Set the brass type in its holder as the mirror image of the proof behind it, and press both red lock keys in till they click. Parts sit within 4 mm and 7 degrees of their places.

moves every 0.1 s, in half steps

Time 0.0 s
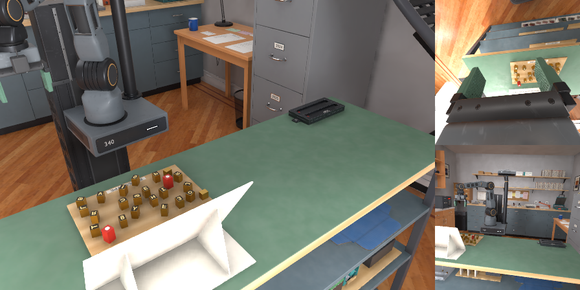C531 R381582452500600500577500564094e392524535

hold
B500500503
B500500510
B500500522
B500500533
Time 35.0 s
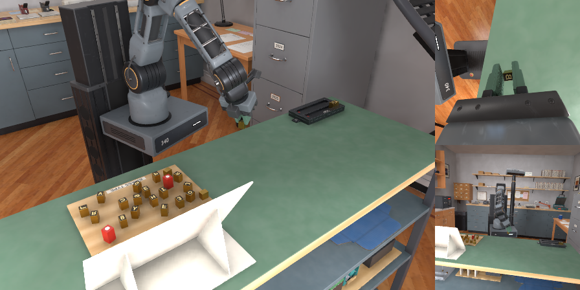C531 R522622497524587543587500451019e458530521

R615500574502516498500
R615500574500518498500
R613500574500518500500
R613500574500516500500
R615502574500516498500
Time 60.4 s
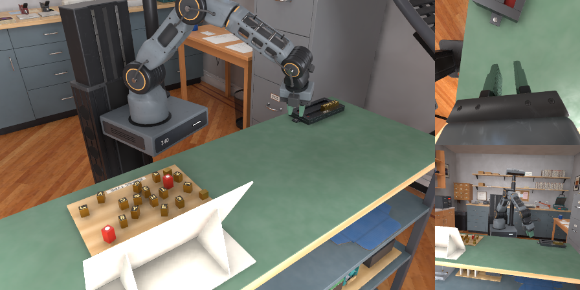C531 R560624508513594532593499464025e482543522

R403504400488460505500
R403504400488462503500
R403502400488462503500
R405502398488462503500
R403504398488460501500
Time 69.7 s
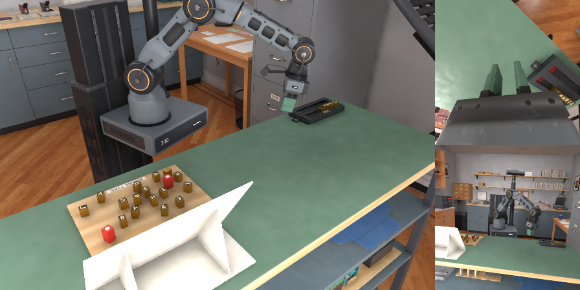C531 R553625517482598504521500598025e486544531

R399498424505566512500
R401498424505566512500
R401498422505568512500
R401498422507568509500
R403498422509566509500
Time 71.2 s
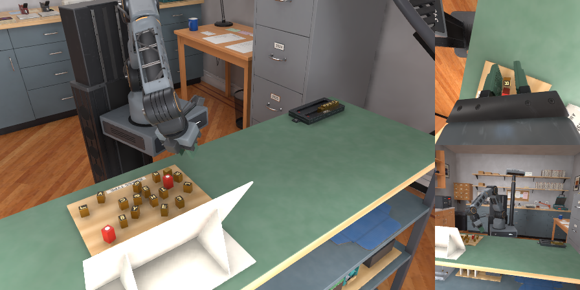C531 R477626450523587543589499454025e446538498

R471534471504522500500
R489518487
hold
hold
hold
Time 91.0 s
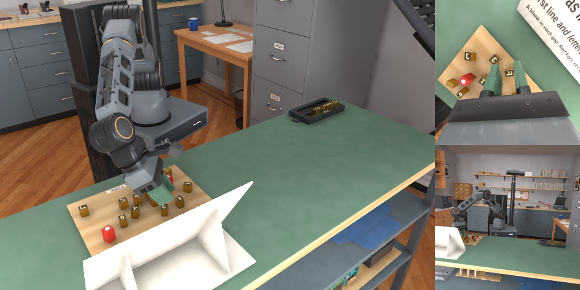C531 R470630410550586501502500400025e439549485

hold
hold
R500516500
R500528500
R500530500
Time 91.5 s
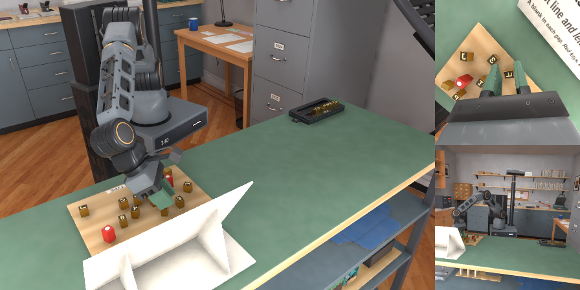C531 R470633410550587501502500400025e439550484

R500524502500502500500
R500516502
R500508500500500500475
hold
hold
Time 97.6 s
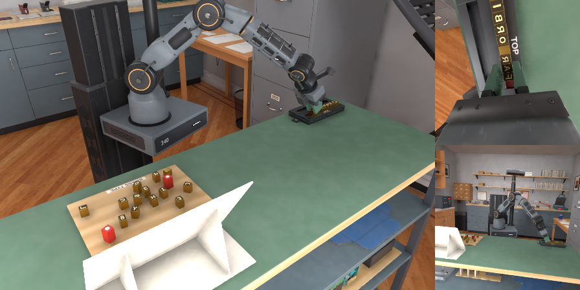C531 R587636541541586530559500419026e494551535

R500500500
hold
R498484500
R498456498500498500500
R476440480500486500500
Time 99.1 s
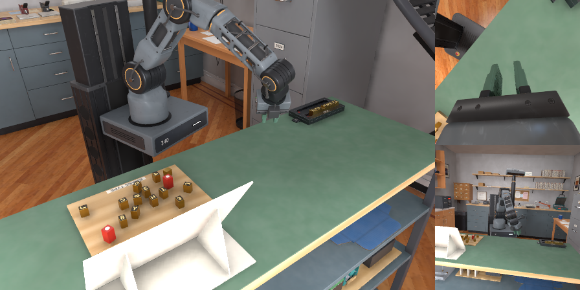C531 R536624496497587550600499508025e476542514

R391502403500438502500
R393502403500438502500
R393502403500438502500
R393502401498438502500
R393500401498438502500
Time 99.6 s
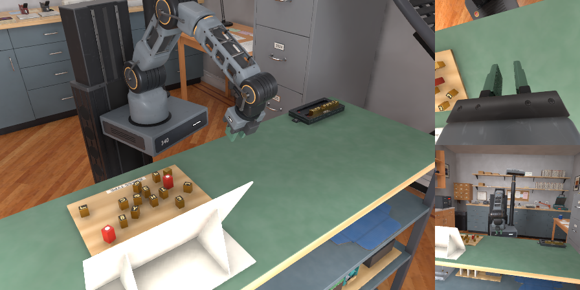C531 R508624469470587540580499560025e470543504

R395500399500438500500
R397502398500440500500
R397502398498438502500
R397502398498438502500
R396500396498438500500
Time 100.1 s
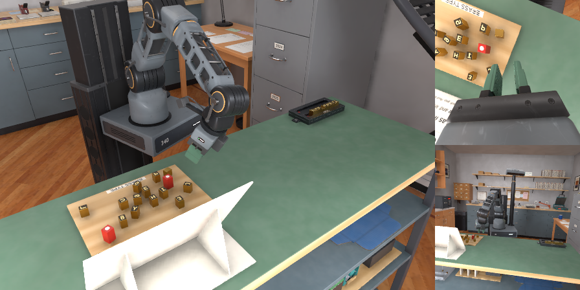C531 R480624442454587518535499594025e463544497

R398500396498438500500
R400500396498438500500
R400502396498438502500
R402504396498438502500
R405510398500438500500
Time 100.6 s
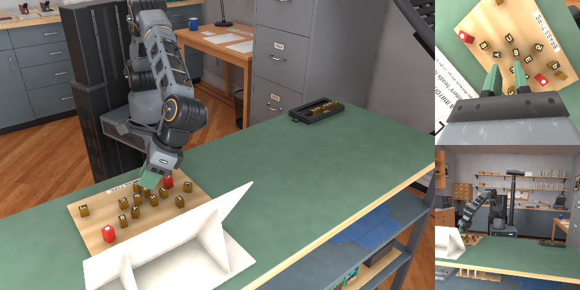C531 R454624413451587490480500598025e452546491

R420520414500448500500
R443534440498464500500
R470532467498478500500
R488518485498490500500
hold
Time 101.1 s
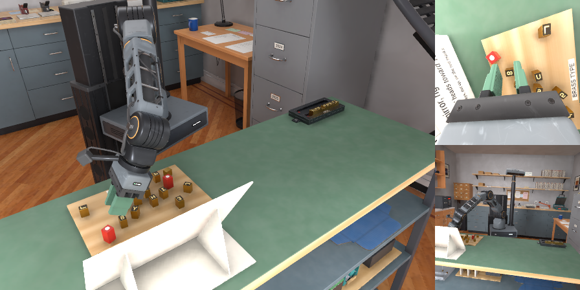C531 R441630399456587477452499588025e447550485

hold
hold
R500514500
R500528500
R500532500500502500500
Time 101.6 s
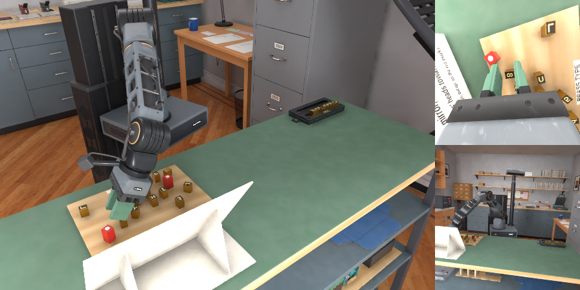C531 R441634399456587476452500588025e447551484

R500526500
R500516500
R500508500500500500475
hold
hold
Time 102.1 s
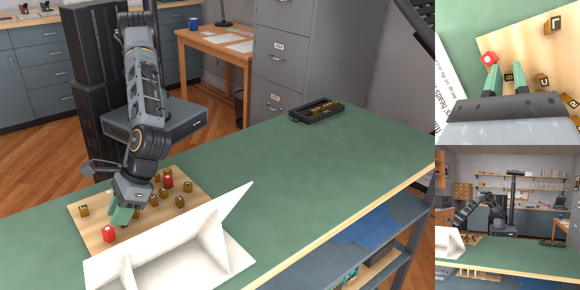C531 R441637399456587476453500588022e447552483

hold
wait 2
R500496500
R500472500
R505446506500502500500
R527434531500514500500
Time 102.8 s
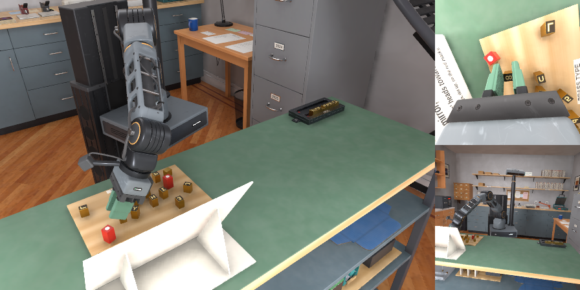C531 R442631399456587477453500588019e447550485

R555440561500530500500
R577460584500542502500
R589484597502548502500
R593498601502550500500
R593500601502552500500
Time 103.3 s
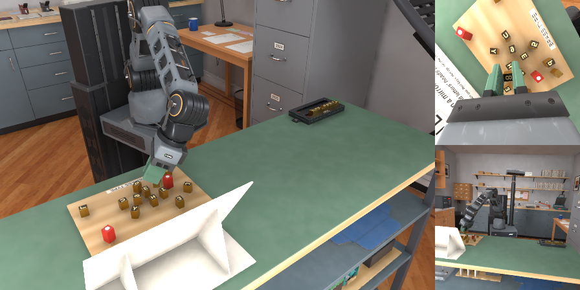C531 R461622422450587494488501599019e455543495

R593500603502552500500
R593500601500550500500
R593502601500550500500
R595502602502552500500
R597500602502552500500
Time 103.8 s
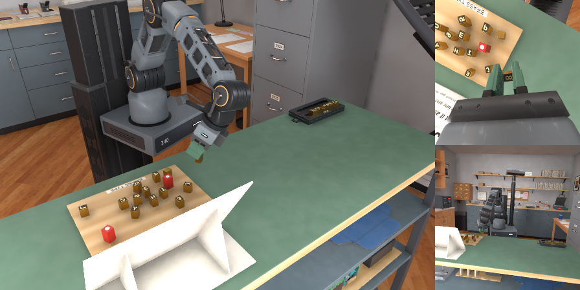C531 R483622446452587514530501595019e464542502

R597500600502550500500
R597500600502550498500
R597502598502550498500
R597500598500552500500
R599500600500552500500
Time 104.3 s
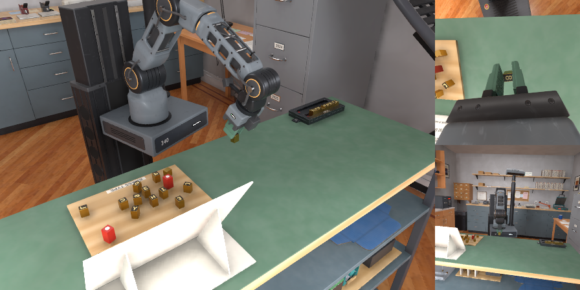C531 R511622476465587536573501568019e472542509

R601500598502552500500
R601502598502552498500
R601502596500550498500
R599500596500550500500
R601500596502552500500
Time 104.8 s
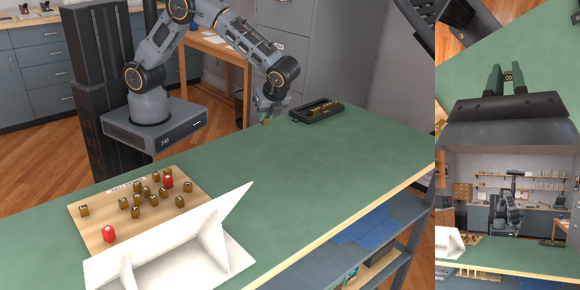C531 R537622503485587547596501529019e478542517

R603500596502552498500
R601500594500550498500
R601500594500550500500
R603500594500552500500
R602502592500552498500
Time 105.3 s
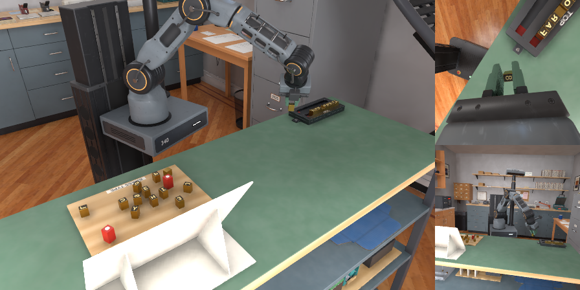C531 R564622529508587549598501482019e486545526

R600500592500552498500
R600500592500552498500
R602500592500552498500
R602502592500552498500
R598506588500550498500
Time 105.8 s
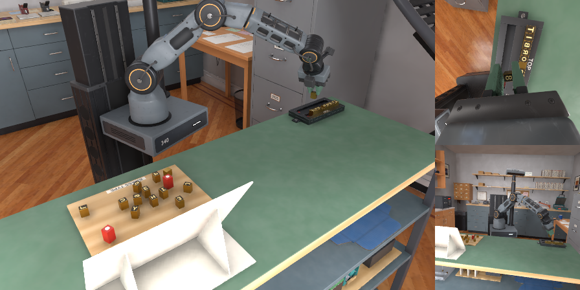C531 R591623554530587539579500439019e495553538

R591514583500546498500
R571526565502536498500
R544534539502524498500
R520524518500512498500
hold
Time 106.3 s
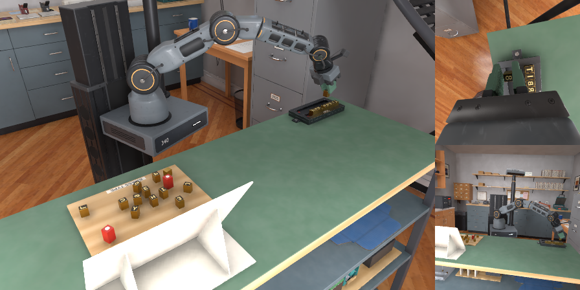C531 R606629569540587530560500420019e504565547

hold
hold
R502514498
R502526498500502500500
R500528498
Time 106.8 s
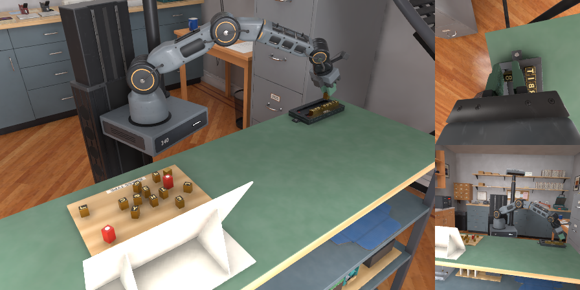C531 R606632569540587529559500419019e505567547

R498520500
R500518502
R502518502
R502512500
hold
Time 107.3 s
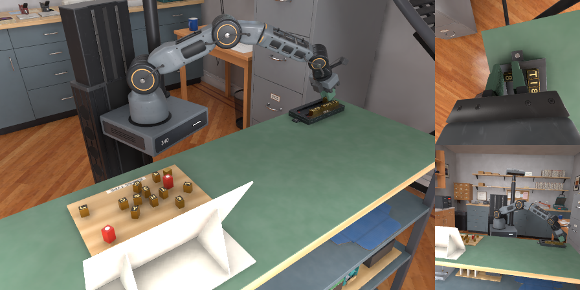C531 R606636569541587529559500419019e505568547

hold
R500502500500500500510
R500502500500500500506
hold
hold
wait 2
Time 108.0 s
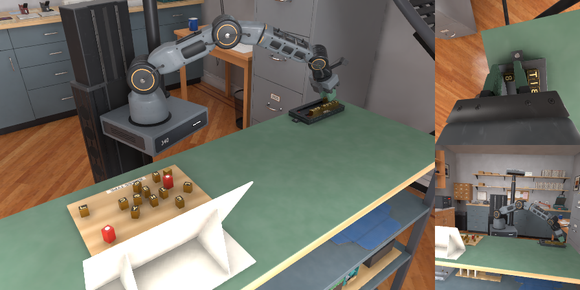C531 R606636569540587529559500419025e506568547

R500484498
R498458498500498500500
R476442482500490500500
R441444454500478500500
R412460431500466500500
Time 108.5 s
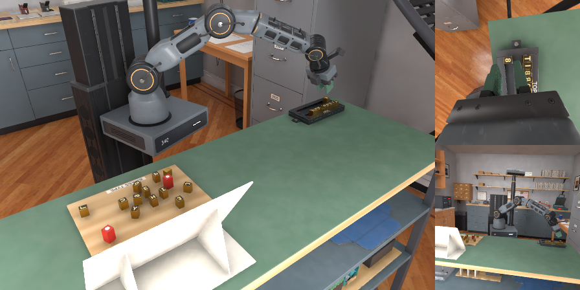C531 R598625562537586534568500426025e500559544

R397480423500460500500
R391496419500458502500
R391500417500458502500
R391500417500456502500
R389502417500456502500
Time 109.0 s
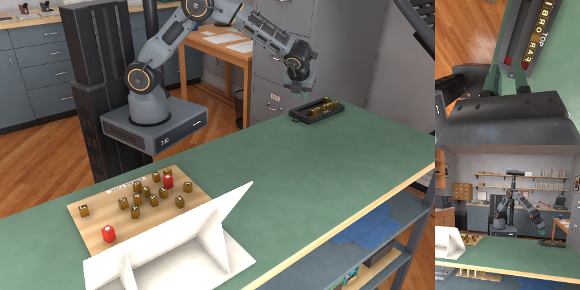C531 R570623540522587545591499458025e486543533

R389502417500456502500
R389500417500458502500
R388500415500458502500
R388502415500456502500
R390502415500456502500
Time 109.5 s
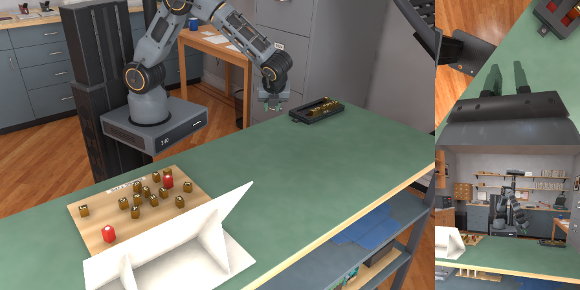C531 R543623519505587550600499492025e475537524

R388502413500456502500
R388500413500458500500
R388500413500458502500
R390500413498456502500
R392502413498456502500
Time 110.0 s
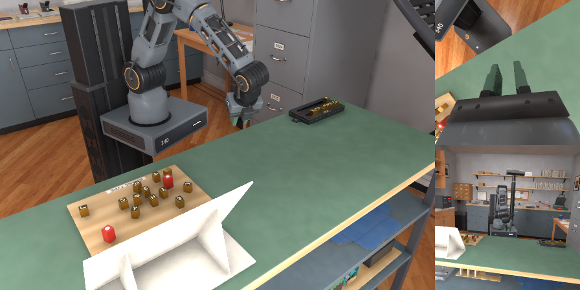C531 R511623493483587547594499535025e466535516

R390502411500456502500
R390502411500456502500
R390500411498458502500
R390500411498458502500
R390502409500456500500
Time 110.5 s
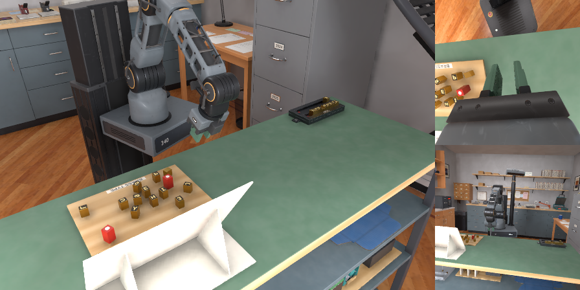C531 R482623469467587537574499568025e459535509

R392502409500456500500
R392500409498456502500
R392500409498456502500
R394504409498458500500
R396512411498458500500
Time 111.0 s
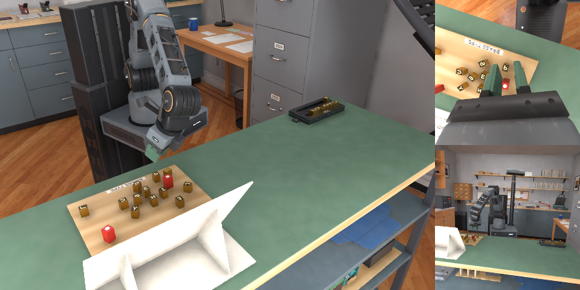C531 R454624444456587521542499591025e451537502

R413522425498464502500
R440534448500476502500
R467532469498486502500
R487518487
hold
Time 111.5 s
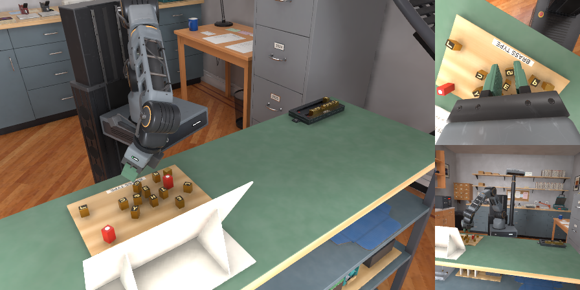C531 R443630434452587514527500596025e448541495

R500500500500498500500
hold
hold
R500514500500502500500
R500528500
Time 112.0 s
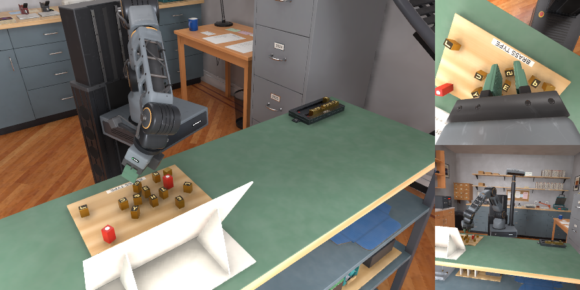C531 R443632434452587514527500596025e448541495

R500532498
R500524500
R500514500
R500508500500500500475
hold
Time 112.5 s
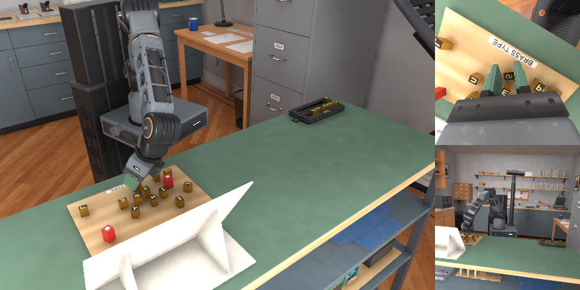C531 R443637434452586514527500596024e448543492

hold
hold
R500494500
R500472500
R506448503500502500500
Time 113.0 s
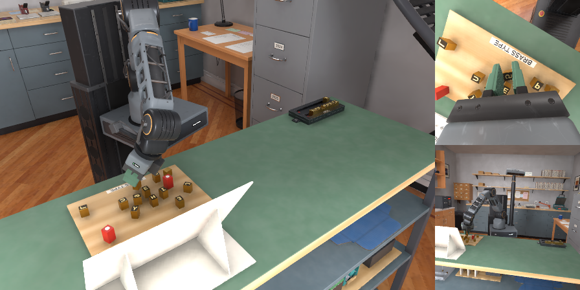C531 R443635434452586514527500596019e448543493

R533436529500514500500
R564440555500526500500
R587460575500534500500
R600484584500540500500
R604498589502544500500
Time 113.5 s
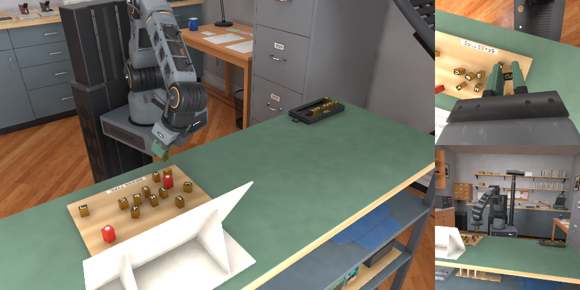C531 R463622451457587526553501585019e452536503

R606500589502544500500
R606500589502542500500
R606500589502542498500
R606502589500544498500
R606500589500544500500
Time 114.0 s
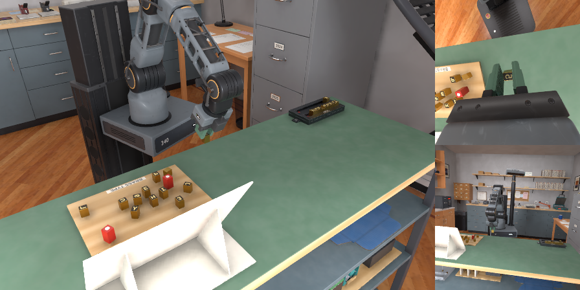C531 R491622476471587540582501558019e459535511

R608500589502544500500
R610500587502544498500
R608502587502544498500
R608502587500544500500
R608500585500544500500
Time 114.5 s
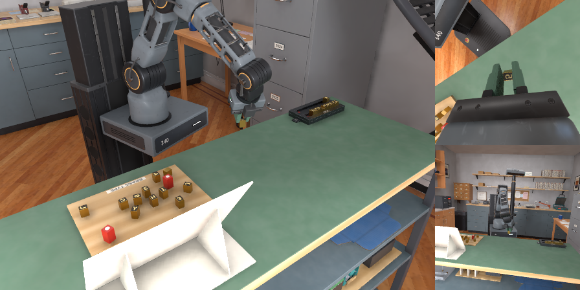C531 R520622500488587548598501522019e466535518

R608500585500542498500
R608500585502542498500
R610500585502544500500
R609500583500544500500
R610502585500544498500
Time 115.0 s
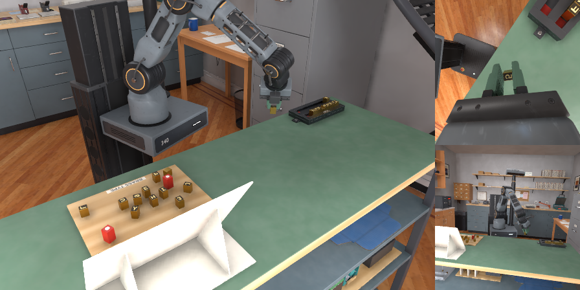C531 R548622523508587549599501483019e475537525

R609502583500544498500
R609500583500544498500
R609500583500544498500
R609500583500544498500
R609500581502544498500
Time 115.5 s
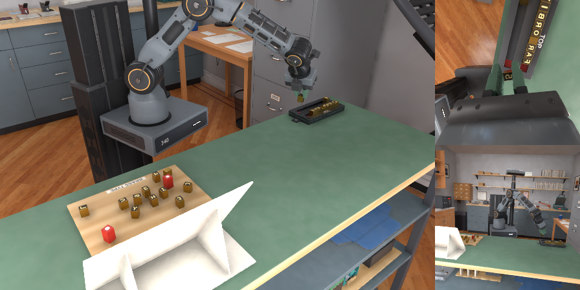C531 R577622546527587542584500446019e486543534

R607502581502544498500
R605508581500542498500
R601514576500540498500
R576526556500532498500
R546536535500520498500
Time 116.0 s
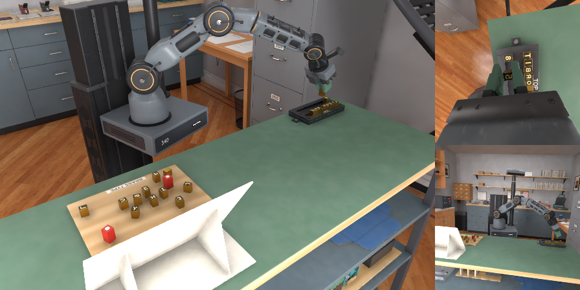C531 R601627565539587531561500421019e499558544

R522526516
hold
R502500500500502500500
hold
hold
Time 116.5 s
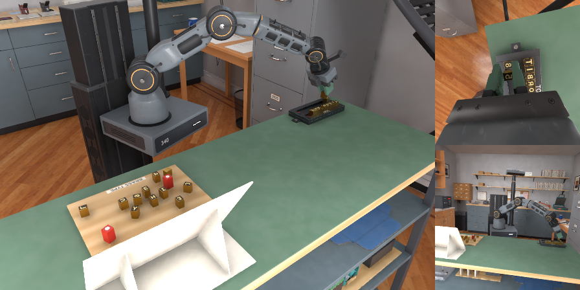C531 R603629566540587529559500419019e502561546

R498512500
R498522500
R500524500
R502520500
R502518500
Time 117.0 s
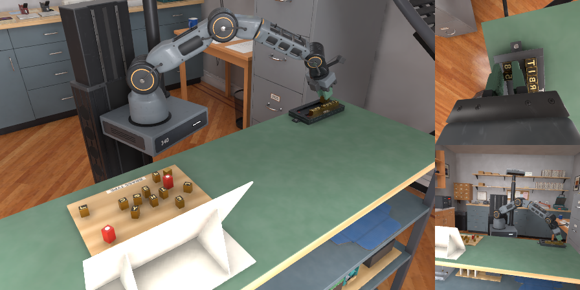C531 R603634566540587529559500419019e503563546

R502516502
R500510502
R500502500
hold
hold
R500500500500500500510
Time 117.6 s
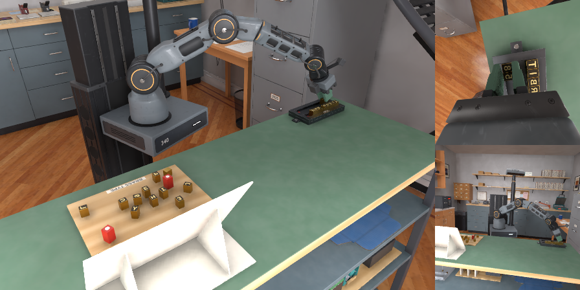C531 R603636566540587529559500419019e503564546

R500500500500500500505
hold
hold
R500484498
R498458496
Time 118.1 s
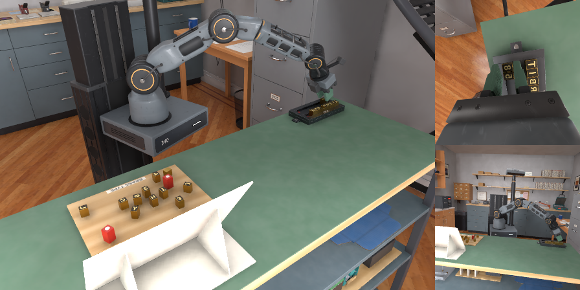C531 R603633566540587529559500420024e503563546

R478442480500494500500
R442446450500486500500
R415462425500480500500
R402482414500478500500
R398498410500478502500
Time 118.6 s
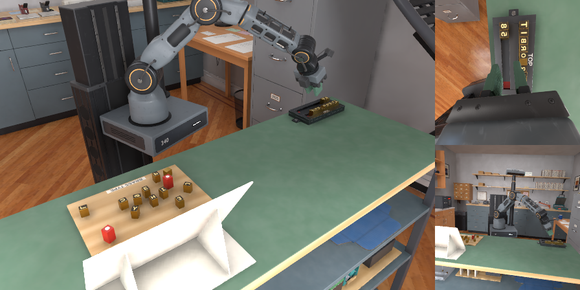C531 R584623549536586535571499429024e491547539

R396502409500478502500
R396500411500476502500
R396500411500476502500
R398502410500476502500
R396502411500476502500
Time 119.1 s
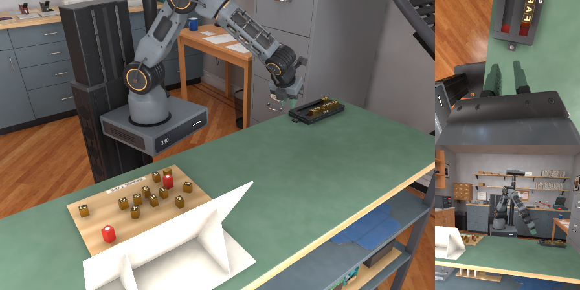C531 R560623527528586541583500444024e476537528

R396502409500476502500
R398502408500476500500
R398502408500476500500
R396502409500476502500
R396502409500476502500
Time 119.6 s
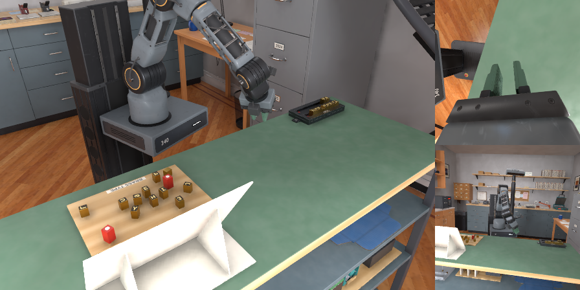C531 R530623499518586547594499465024e466534520

R396502409500476502500
R396502409498476502500
R398502408498476502500
R396502409500476502500
R395502407500476502500
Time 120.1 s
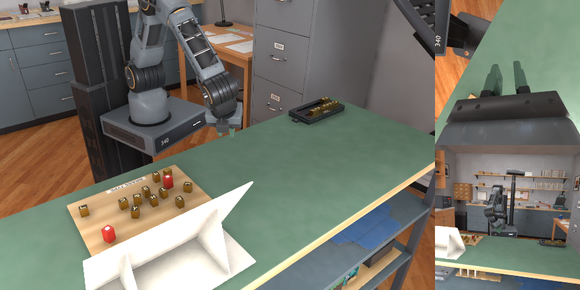C531 R502623474507586550599500486024e459535510

R395502407500476500500
R397502406500476500500
R395502407498476502500
R396502409498476502500
R396502409500476502500
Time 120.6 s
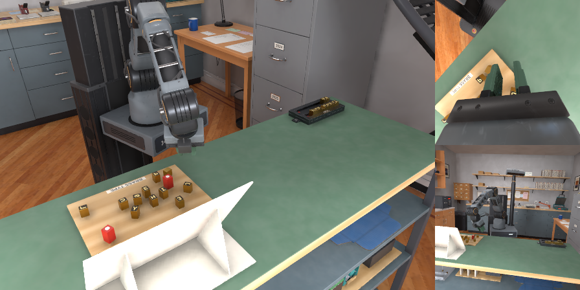C531 R475623449497587550600499508024e452541496

R397502406500476502500
R397506406500478500500
R400512408498478500500
R413524423498480502500
R440536448500486502500
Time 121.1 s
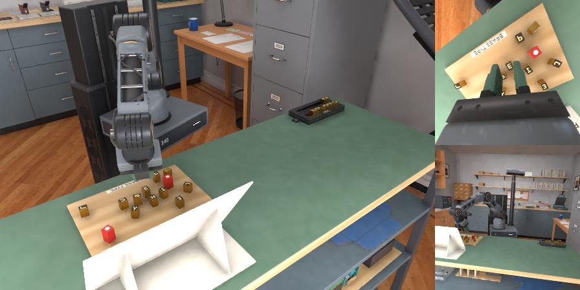C531 R452626427488587548597499525024e445553482

R467534471500492502500
R487518487
R498506496
hold
hold
hold
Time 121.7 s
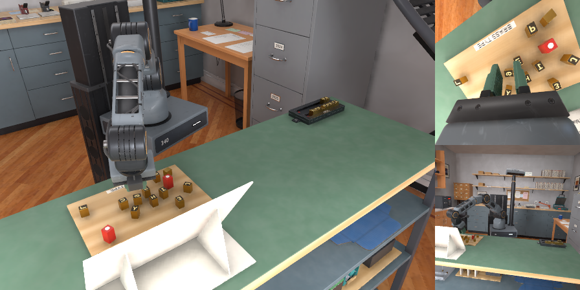C531 R448630424485586548596500529024e444558478

hold
R500500502
hold
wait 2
R498506500
R496514500
